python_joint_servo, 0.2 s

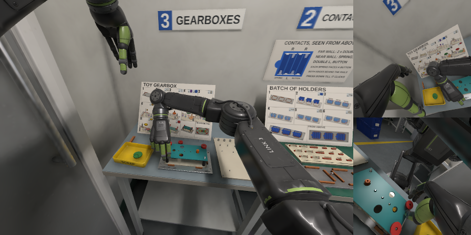R joints 99 27 -98 64 132 -110 -116, 471 -163 62, -3 0 -100, -93 36 2, 29, tips 15 25 124, 24 69 126, 6 69 125, -10 40 66, -22 39 59. L joints 132 -10 -82 32 96 -92 27, 524 -81 390, -1 0 -100, -94 34 1, 96, tips 15 12 123, 21 -106 124, 4 -106 125, -13 -107 121, -28 -104 102. Torso joints 258. Base. Camera 105 -39 445, 79 -37 -50, -42 -91 0
right.servo_j([1.728, 0.467, -1.703, 1.116, 2.306, -1.923, -2.025])
right.gripper.move(0.029)
right.move_thumb(0.015, 0.025, 0.124)
right.move_index(0.024, 0.069, 0.126)
right.move_middle(0.006, 0.069, 0.125)
right.move_ring(-0.010, 0.040, 0.066)
right.move_little(-0.022, 0.039, 0.059)
left.servo_j([2.301, -0.168, -1.424, 0.556, 1.680, -1.600, 0.469])
left.gripper.move(0.096)
left.move_thumb(0.015, 0.012, 0.123)
left.move_index(0.021, -0.106, 0.124)
left.move_middle(0.004, -0.106, 0.125)
left.move_ring(-0.013, -0.107, 0.121)
left.move_little(-0.028, -0.104, 0.102)
torso.move(0.258)
base.move(0.000, 0.000, 0.000)

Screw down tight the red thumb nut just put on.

right.servo_j([1.737, 0.450, -1.719, 1.109, 2.291, -1.940, -2.054])
right.move_thumb(0.016, 0.025, 0.124)
right.move_middle(0.006, 0.068, 0.125)
right.move_little(-0.021, 0.039, 0.059)
left.servo_j([2.302, -0.170, -1.424, 0.553, 1.680, -1.600, 0.468])
left.move_ring(-0.013, -0.106, 0.121)
left.move_little(-0.028, -0.103, 0.103)
